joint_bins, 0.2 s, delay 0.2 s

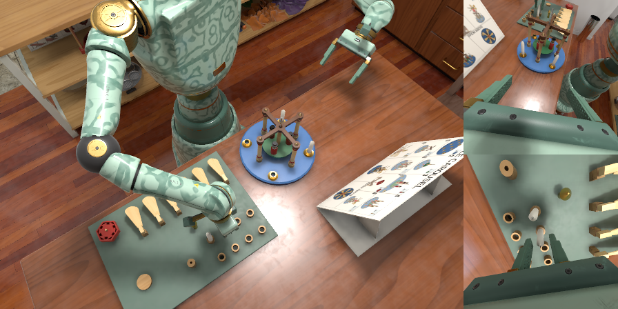R joints 73 54 -93 83 -124 80 -66, 484 -367 834, 0 0 -100, -96 26 0, 34. L joints 49 59 -53 87 -86 86 70, 455 255 944, -6 -77 -63, -100 9 0, 110. Torso joints 362. Base. Camera 716 -517 1765, -35 33 -88, 75 66 -5

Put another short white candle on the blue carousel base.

127 128 128 127 128 127 128 78 128 128 128 128 128 128 128 255 128 128 128 128
